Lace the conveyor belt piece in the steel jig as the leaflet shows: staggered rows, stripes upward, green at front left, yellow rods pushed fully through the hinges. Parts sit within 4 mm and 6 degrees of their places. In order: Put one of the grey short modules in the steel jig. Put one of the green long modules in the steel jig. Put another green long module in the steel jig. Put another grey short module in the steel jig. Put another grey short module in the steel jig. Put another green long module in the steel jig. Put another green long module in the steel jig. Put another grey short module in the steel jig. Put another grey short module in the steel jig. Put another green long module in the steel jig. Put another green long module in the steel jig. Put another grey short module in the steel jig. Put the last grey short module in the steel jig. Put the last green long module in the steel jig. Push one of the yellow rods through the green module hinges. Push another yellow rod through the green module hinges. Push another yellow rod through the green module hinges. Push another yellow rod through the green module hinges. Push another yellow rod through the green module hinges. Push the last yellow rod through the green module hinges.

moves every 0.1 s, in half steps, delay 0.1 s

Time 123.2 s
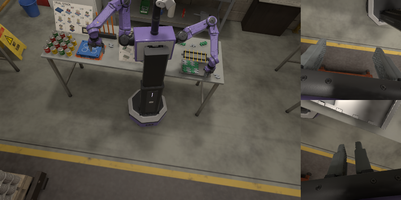C560 R658864528500600500592500538020e650771603 L410803531500600500599500483094e463726593

hold
hold
hold
hold
R511500505500492500500 B500500500
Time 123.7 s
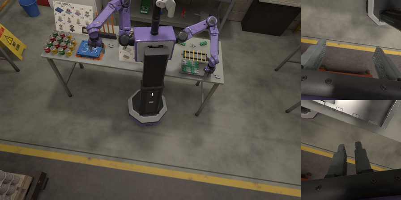C560 R658864528500600500592500538020e650771603 L410803532500600500599500483094e463726593

R524500512500482500500
R540500521500470500500
R549500525500462500500
R555500529500456500500
R556500529500452500500
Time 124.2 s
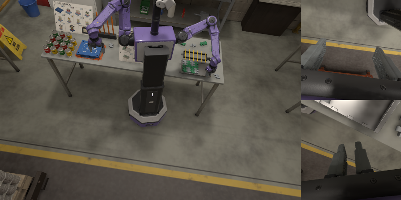C560 R663864530500600500586500551020e649771604 L410803532500600500599500483094e463726593

R556500529500452500500
R556500529500452500500
R558498530500452500500
R560500532500452500500
R566500534500452500500
